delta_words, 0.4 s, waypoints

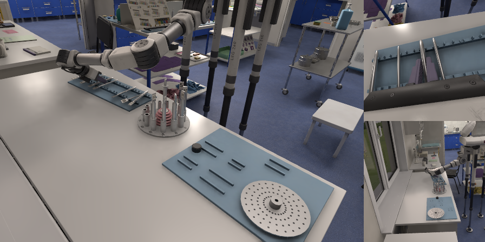R -357 499 1128, 44 65 62, 82 -1 -58, 11. Base. Camera 529, 4 53 85, 100 -7 0

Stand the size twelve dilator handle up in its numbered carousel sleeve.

R right 5 up 25 near 5 tipaway 0 close 11 B500500500
